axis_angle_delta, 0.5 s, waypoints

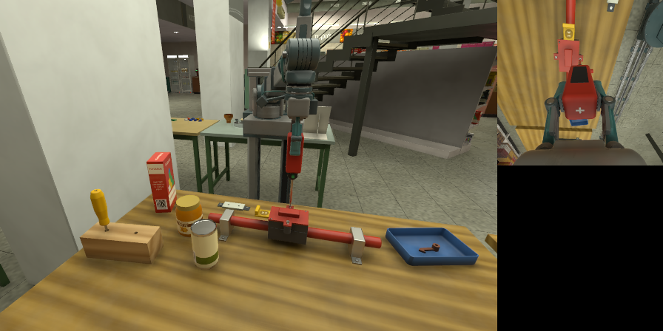R 850 212 285, 0 0 -100, -99 -12 0, 41. Base. Camera 1471 239 485, -89 -23 -39, -24 97 0

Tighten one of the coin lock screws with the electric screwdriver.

position: -0.1 0.0 -1.4; gripper: 3.2
